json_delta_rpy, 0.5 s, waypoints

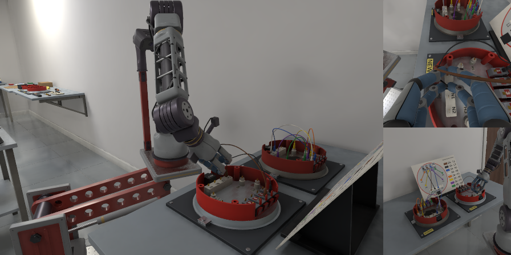R 356 -403 92, 64 23 -73, 36 -93 1, 0, tips 18 -7 146, 18 8 146, -18 6 146, -18 -8 147. Base. Camera 23 -1037 414, 34 90 -27, 93 -36 -2

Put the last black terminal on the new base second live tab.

{"arm": {"position": {"x": 8.8, "y": 1.2, "z": -12.8}, "rotation": {"roll": -0.7, "pitch": -0.2, "yaw": -0.5}, "thumb": {"thumb_x": 0.0, "thumb_y": -0.2, "thumb_z": 0.1}, "index": {"index_x": 0.0, "index_y": -0.2, "index_z": 0.0}, "middle": {"middle_x": 0.0, "middle_y": -51.4, "middle_z": -52.4}, "ring": {"ring_x": 0.0, "ring_y": 53.0, "ring_z": -52.4}}}
